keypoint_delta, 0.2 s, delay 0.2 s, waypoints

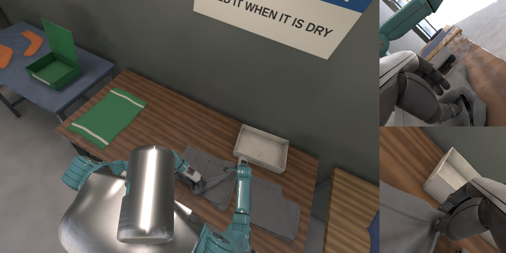R 392 1108 502, 4 100 7, 44 -8 90, 0, tips 18 47 121, 21 58 125, 5 53 123. L 147 1092 383, 34 93 -17, -83 38 40, 27, tips 15 -26 124, 21 -68 125, 4 -68 125. Base. Camera 1166, 8 81 57, 100 -10 0

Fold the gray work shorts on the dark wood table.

R500500500t502528484i498474487m500491496 L494470504485506510509500508t500507500i500494500m500494500 B500500500
